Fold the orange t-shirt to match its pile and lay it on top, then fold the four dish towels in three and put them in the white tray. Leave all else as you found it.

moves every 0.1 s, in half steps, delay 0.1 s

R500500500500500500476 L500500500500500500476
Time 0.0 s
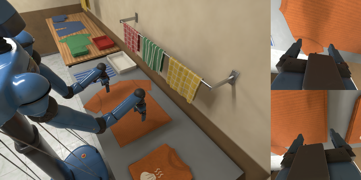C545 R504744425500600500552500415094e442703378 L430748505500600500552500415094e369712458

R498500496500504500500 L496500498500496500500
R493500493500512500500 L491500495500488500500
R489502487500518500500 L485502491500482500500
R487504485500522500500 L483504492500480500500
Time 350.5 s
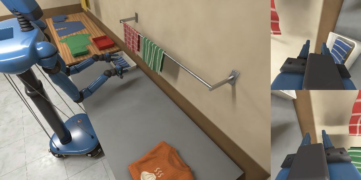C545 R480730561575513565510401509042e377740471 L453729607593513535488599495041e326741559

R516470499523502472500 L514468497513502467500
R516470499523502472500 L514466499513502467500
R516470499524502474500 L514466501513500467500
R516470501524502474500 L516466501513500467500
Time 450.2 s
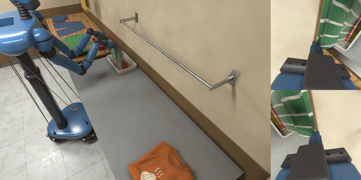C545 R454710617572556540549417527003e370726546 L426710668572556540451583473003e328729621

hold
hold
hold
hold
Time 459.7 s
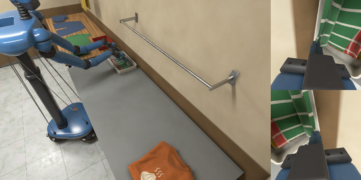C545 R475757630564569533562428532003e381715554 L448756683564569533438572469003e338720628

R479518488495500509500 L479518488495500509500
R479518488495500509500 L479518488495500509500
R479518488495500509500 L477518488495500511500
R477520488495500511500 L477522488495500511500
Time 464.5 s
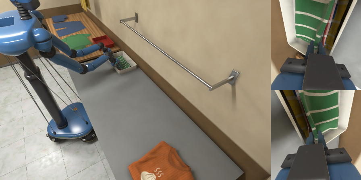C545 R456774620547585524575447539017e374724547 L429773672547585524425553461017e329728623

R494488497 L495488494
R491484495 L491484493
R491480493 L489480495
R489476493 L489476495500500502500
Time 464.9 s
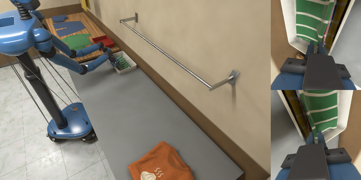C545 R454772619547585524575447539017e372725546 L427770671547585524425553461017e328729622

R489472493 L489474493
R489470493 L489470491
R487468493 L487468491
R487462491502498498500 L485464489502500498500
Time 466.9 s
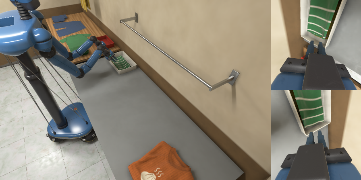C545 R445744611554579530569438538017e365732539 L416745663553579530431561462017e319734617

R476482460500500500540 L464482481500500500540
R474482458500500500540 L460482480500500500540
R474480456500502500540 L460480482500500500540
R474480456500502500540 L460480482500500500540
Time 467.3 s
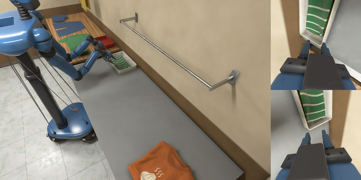C545 R440740602554579530569438538056e361735534 L408741659554579530431561462055e314737614

R474482456500500500537 L460480482500500500537
R474482456 L460482482
R476482460 L462482481
R479486464 L468484483
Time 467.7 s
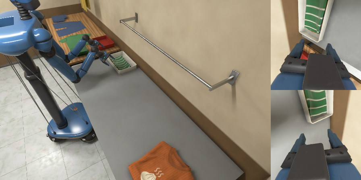C545 R434736593554578530569438538093e357738528 L399736655554579530431562462092e308739612

R483488471 L475488488
R490494483 L485492493
hold
hold
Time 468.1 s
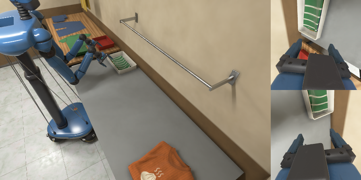C545 R431734587554578530569438538094e355738526 L394734653554579530431562462093e307739611

hold
hold
hold
hold
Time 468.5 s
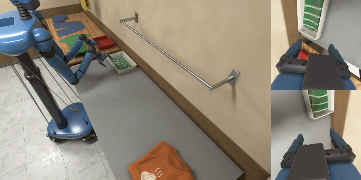C545 R431734588554579530569438538094e355738526 L395734653554579530431561462093e307739611

R500498500
hold
hold
hold
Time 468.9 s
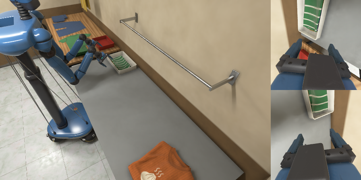C545 R431734588554579530569438538094e355738526 L395734653554579530431561462093e307739611

hold
hold
hold
hold
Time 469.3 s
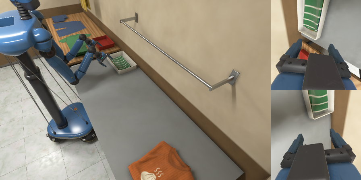C545 R431734588554579530569438538094e355738526 L395734653554579530431561462093e307739611

done
